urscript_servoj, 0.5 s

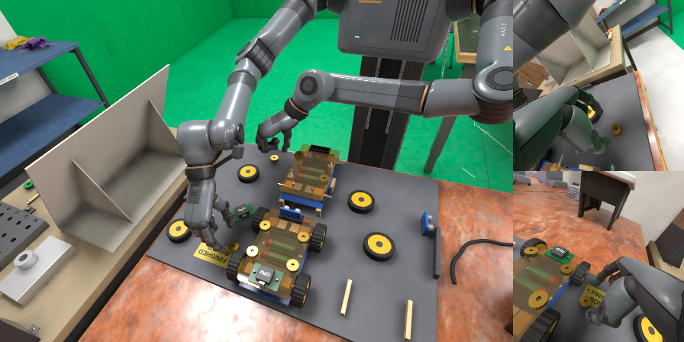R joints 55 29 -39 57 58 -54 22, 766 -143 66, -8 29 -95, 99 16 -3, 27, tips 17 16 124, 26 77 125, 6 44 75, -13 41 67. L joints 64 24 -80 105 37 -57 49, 467 -183 70, 1 -3 -100, -60 80 -3, 28, tips 16 -16 123, 26 -77 125, 6 -44 74, -13 -41 67. Torso joints 594. Camera 992 161 595, -56 -45 -69, -53 84 -12
servoj([0.9654, 0.5104, -0.6891, 0.9937, 1.0166, -0.9409, 0.3801]) # right
rq_move(182) # right
set_thumb([0.017, 0.016, 0.124]) # right
set_index([0.026, 0.077, 0.125]) # right
set_middle([0.006, 0.044, 0.075]) # right
set_ring([-0.013, 0.041, 0.067]) # right
servoj([1.1152, 0.4228, -1.3910, 1.8328, 0.6500, -0.9892, 0.8625]) # left
rq_move(181) # left
set_thumb([0.016, -0.016, 0.123]) # left
set_index([0.026, -0.077, 0.125]) # left
set_middle([0.006, -0.044, 0.074]) # left
set_ring([-0.013, -0.041, 0.067]) # left
set_torso([0.594])

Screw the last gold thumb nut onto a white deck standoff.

servoj([0.9554, 0.4738, -0.7039, 0.9497, 1.0007, -0.8975, 0.3722]) # right
rq_move(210) # right
set_thumb([0.017, 0.022, 0.124]) # right
set_index([0.025, 0.069, 0.125]) # right
set_middle([0.006, 0.044, 0.074]) # right
servoj([1.0796, 0.3920, -1.4208, 1.7975, 0.5948, -0.9671, 0.8774]) # left
rq_move(205) # left
set_thumb([0.017, -0.022, 0.123]) # left
set_index([0.026, -0.069, 0.125]) # left
set_middle([0.006, -0.044, 0.075]) # left
